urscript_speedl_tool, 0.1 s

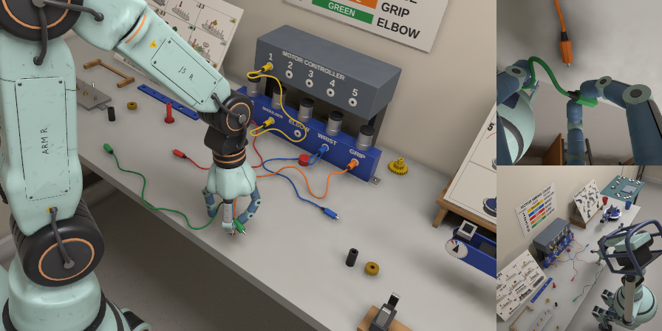R 30 669 627, 14 98 -11, 76 -17 -62, 43, tips 0 -63 147, 13 2 140, -12 0 139. Base. Camera 729, 5 64 77, 100 -8 0

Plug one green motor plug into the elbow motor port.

speedl(in_tool([0.003, -0.001, -0.126, 0.00, 0.00, 0.00]), a=5)
rq_move(225)
set_thumb([0.000, 0.016, 0.004])
set_index([0.000, 0.000, 0.000])
set_middle([-0.016, 0.002, 0.003])
set_base([0.000, 0.000, 0.00])
